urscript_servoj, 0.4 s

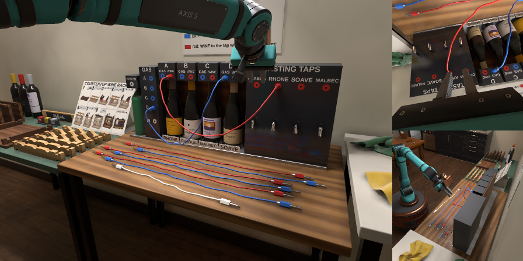R joints 22 7 88 29 41 -40, 855 -252 333, 77 3 -64, -4 100 -1, 25. Camera 99 -403 427, 86 41 -32, 42 -91 -3
servoj([0.3922, 0.1271, 1.5352, 0.5094, 0.7110, -0.6895])
rq_move(198)

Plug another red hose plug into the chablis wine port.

servoj([0.3110, 0.0100, 1.6934, 0.6357, 0.7537, -0.8868])
